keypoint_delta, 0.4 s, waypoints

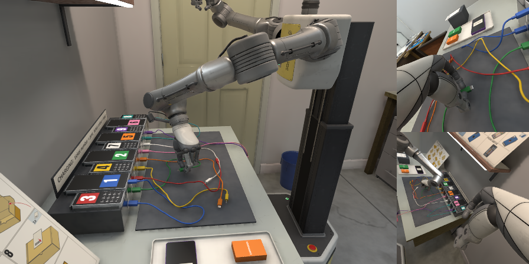R 22 -32 1286, 13 98 -12, -71 1 -70, 12, tips 16 31 122, 18 71 124, 7 47 80, -11 44 71. L -45 456 705, -1 100 -5, -53 4 85, 0, tips 18 -40 122, 20 -62 123, 7 -49 68, -11 -47 60. Base. Camera 487, 0 41 91, 100 0 0

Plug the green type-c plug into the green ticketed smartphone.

R500500500497500497503500503t500499500i500500500m500500500r500500500 L469437499503500508497501505t502477490i503521487m500501501r500500500 B500500500
